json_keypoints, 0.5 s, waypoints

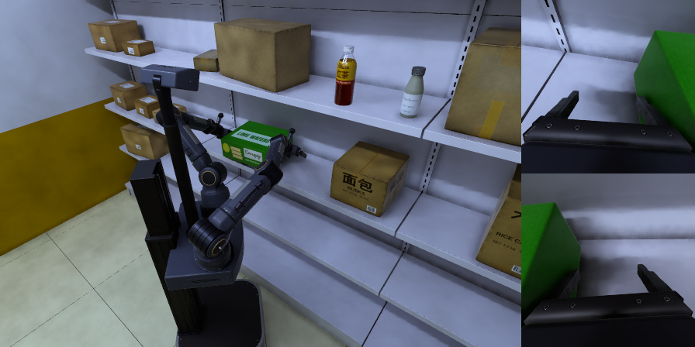R 491 432 1013, 47 58 -67, 78 -63 0, 107. L 142 705 1017, 50 61 -61, 77 -64 0, 107. Camera 230 -1009 1880, 4 83 -56, 100 -8 -5
{"right": {"points": [434.5, 363.0, 1093.2, 441.8, 472.5, 1013.3, 540.4, 392.4, 1013.5]}, "left": {"points": [81.6, 631.4, 1089.6, 191.0, 664.8, 1016.4, 93.0, 745.4, 1016.9]}}

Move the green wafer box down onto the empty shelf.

{"right": {"points": [425.3, 278.5, 1098.2, 446.5, 386.8, 1018.0, 534.9, 291.5, 1017.9]}, "left": {"points": [127.7, 578.5, 1093.8, 241.4, 595.7, 1020.3, 152.8, 690.8, 1020.4]}}
